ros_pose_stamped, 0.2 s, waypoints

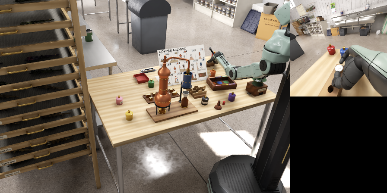R 212 -878 38, 39 -58 -71, -83 -56 0, 18, tips 23 31 128, 22 85 130, 8 53 83, -14 50 73. Base. Camera 805 1406 1133, 1 -83 -55, -100 -2 1
pose: {position: {x: 0.2125, y: -0.8775, z: 0.0384}, orientation: {x: 0.816, y: -0.435, z: 0.337, w: 0.179}}
gripper: {position: 0.0182}
thumb: {thumb_x: 0.0227, thumb_y: 0.0315, thumb_z: 0.1284}
index: {index_x: 0.0224, index_y: 0.0851, index_z: 0.1302}
middle: {middle_x: 0.0083, middle_y: 0.0525, middle_z: 0.0828}
ring: {ring_x: -0.0136, ring_y: 0.0495, ring_z: 0.0734}
base: {forward: 0.0000, left: 0.0000, turn_left: 0.000}

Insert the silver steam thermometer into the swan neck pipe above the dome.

pose: {position: {x: 0.2125, y: -0.8778, z: 0.0541}, orientation: {x: 0.816, y: -0.435, z: 0.337, w: 0.179}}
gripper: {position: 0.0169}
thumb: {thumb_x: 0.0227, thumb_y: 0.0325, thumb_z: 0.1284}
index: {index_x: 0.0222, index_y: 0.0844, index_z: 0.1296}
middle: {middle_x: 0.0082, middle_y: 0.0525, middle_z: 0.0831}
ring: {ring_x: -0.0136, ring_y: 0.0493, ring_z: 0.0739}
base: {forward: -0.0001, left: 0.0000, turn_left: 0.000}
